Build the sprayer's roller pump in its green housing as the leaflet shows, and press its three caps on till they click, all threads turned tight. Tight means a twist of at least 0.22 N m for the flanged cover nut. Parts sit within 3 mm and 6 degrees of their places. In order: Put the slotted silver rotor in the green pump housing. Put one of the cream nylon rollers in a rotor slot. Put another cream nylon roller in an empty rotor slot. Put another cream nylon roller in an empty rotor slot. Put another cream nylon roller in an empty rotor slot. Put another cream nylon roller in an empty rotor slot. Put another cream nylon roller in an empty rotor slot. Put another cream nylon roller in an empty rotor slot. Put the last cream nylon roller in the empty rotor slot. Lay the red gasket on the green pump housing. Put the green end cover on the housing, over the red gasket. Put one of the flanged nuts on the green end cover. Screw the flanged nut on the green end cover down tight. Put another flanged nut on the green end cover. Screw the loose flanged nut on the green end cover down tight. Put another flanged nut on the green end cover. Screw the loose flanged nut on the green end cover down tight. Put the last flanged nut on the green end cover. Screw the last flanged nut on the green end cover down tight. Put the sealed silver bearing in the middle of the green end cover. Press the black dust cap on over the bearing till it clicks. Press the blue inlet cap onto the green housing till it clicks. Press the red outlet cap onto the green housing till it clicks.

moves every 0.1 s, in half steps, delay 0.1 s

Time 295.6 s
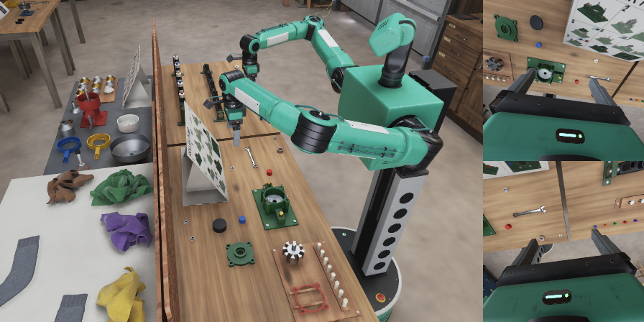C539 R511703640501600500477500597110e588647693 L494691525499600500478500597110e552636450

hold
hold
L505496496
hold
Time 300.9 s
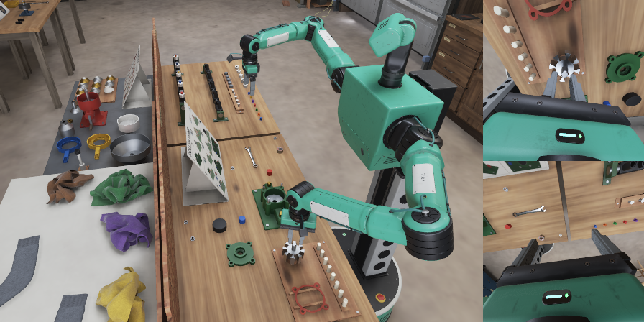C539 R512703640501600500477500597110e588647693 L548748446500600500402500518025e608659383

L502532499
L503528497
L504518499
hold
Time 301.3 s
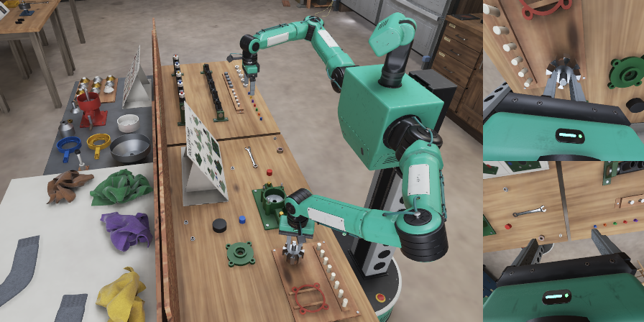C539 R512703640501600500477500597110e589647693 L548754446501600500402501518025e607662384

hold
hold
L502498499501500502475
hold
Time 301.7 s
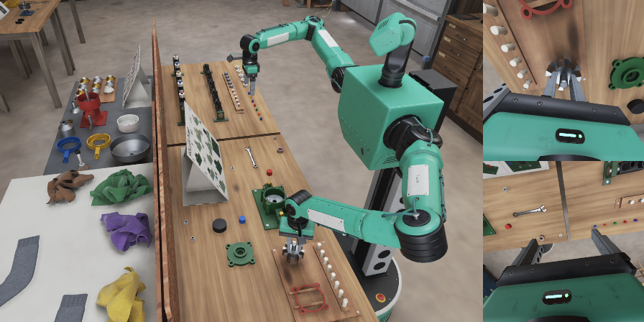C539 R512703640501600500477500597110e588647693 L548755446500600500402500518016e607662384

hold
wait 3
L503470500
L501442504
L496434529
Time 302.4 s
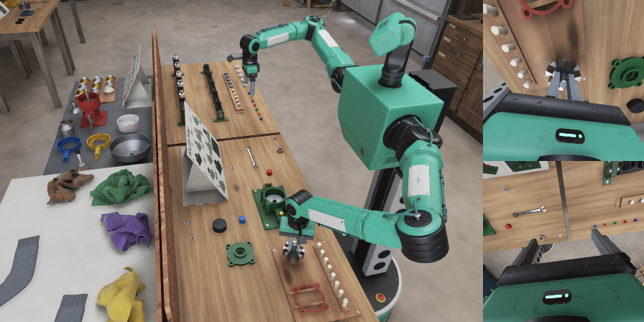C539 R512703640501600500477500597110e588647693 L548751446500600500402500518016e609660383

L493438558e458468522
L490444579e436466535
L486452587e428472541
L487456588e428474544
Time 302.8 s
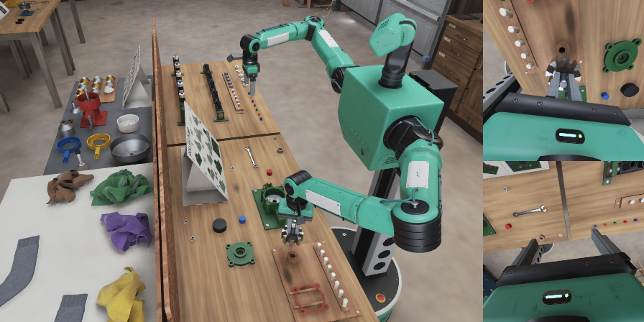C539 R512703640501600500477500597110e589647693 L546739459500600500402500518016e597654389

L489456587e429474549
L490458589e428474554
L489462590e429478559
L487470591e430484563
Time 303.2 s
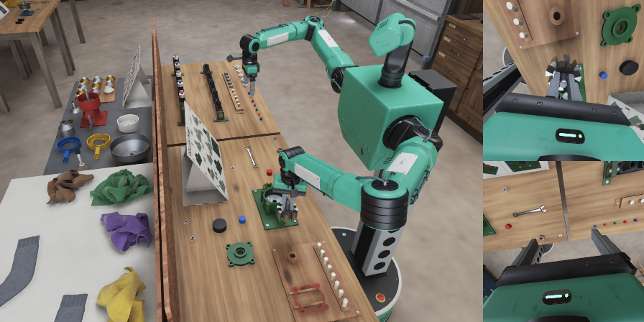C539 R512703640501600500477500597110e589647693 L543731479500600500402500518016e581648401

L488480593e429488571
L488490593e432488577
L488494593
L489502584
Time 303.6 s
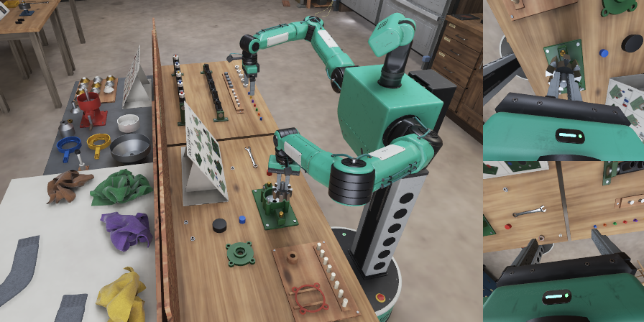C539 R512703640501600500477500597110e589647693 L540728500500600500402500518016e565646418

L493510570
L496526539
L500538510
L503538495
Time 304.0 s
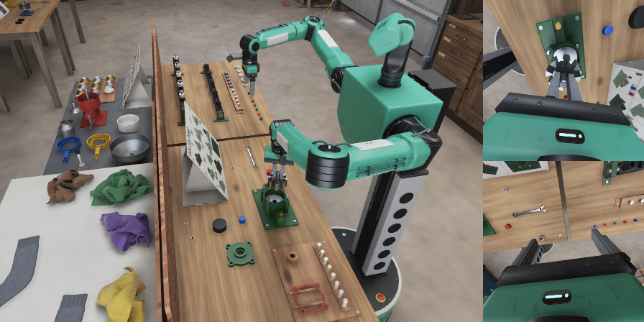C539 R512703640501600500477500597110e589647693 L538733514500600500402500518016e558650427

L503530495
L503514497
hold
hold
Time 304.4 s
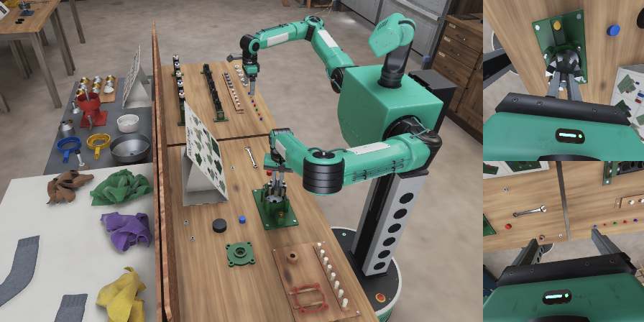C539 R512703640501600500477500597110e589647693 L538740513500600500402500518016e557653427

hold
hold
hold
hold
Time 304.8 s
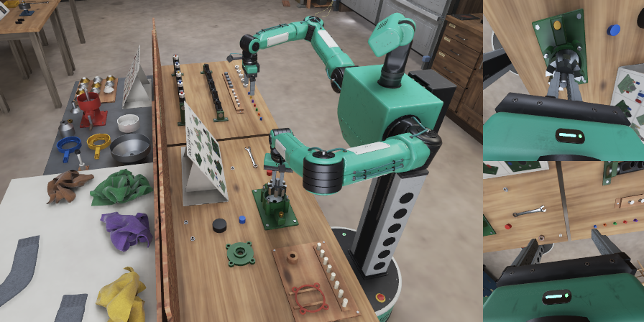C539 R512703640501600500477500597110e589647693 L538740513500600500402500518016e557653427

hold
hold
hold
L503494497
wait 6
L499516498498500501500
L495538497e490520510
L496540498e490522513
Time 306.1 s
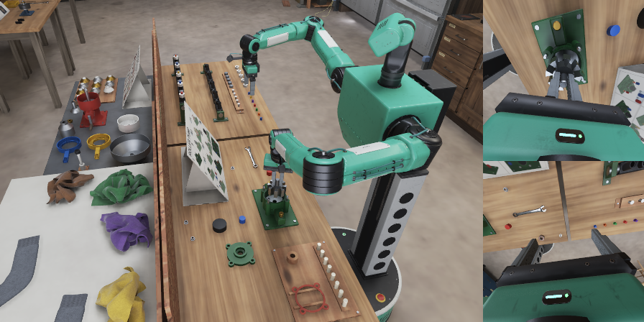C539 R512703640501600500477500597110e589647693 L537743513500600499402500518016e556655428

L499532498e494520505
L503530497e495522504
L504528499e495520504
L504516499e495512509
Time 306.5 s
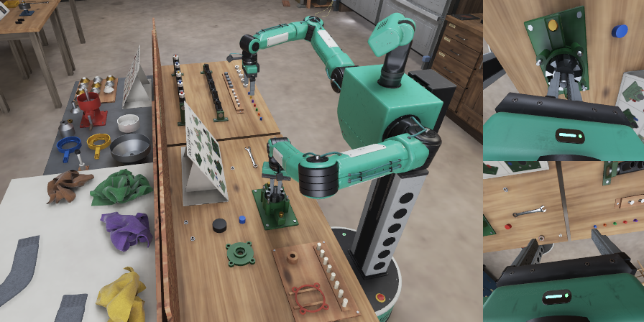C539 R512703640501600500477500597110e589647693 L537752513500600500402500518016e555660429

hold
hold
hold
L502498499501500502510
